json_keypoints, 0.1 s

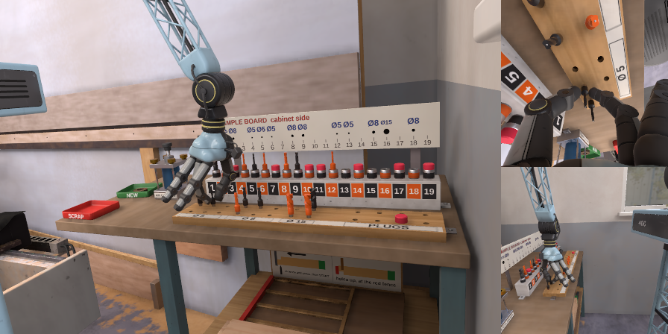R 506 -297 52, 8 15 -98, -76 65 4, 13, tips 0 -19 176, 30 122 159, 0 18 178, -30 123 158. Base. Camera -398 -556 311, 97 16 -20, 14 -98 -10
{"arm": {"points": [496.1, -315.6, 170.5, 518.7, -308.3, 51.8, 493.5, -286.7, 52.9], "thumb": [0.0, -18.8, 176.1], "index": [30.3, 122.3, 159.2], "middle": [0.0, 17.7, 178.1], "ring": [-30.3, 123.2, 158.4]}, "base": [0.0, 0.0, 0.000]}

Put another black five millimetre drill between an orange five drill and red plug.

{"arm": {"points": [495.6, -315.2, 166.3, 513.4, -303.7, 47.8, 498.2, -290.7, 48.4], "thumb": [0.0, -14.6, 176.1], "index": [30.3, 124.8, 156.9], "middle": [0.0, 14.3, 178.0], "ring": [-30.3, 124.6, 157.1]}}
